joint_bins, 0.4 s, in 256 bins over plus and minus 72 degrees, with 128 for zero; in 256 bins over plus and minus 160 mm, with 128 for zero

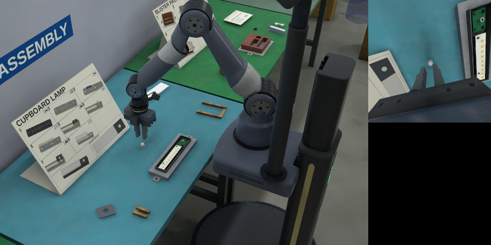R joints -21 43 95 0 42 111, 460 151 60, -1 0 -100, -100 1 1, 19. Torso joints 513. Base. Camera -289 1272 1204, 35 -69 -63, -89 -45 0

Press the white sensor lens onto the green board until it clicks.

128 129 128 128 127 128 44 128 128 128 128
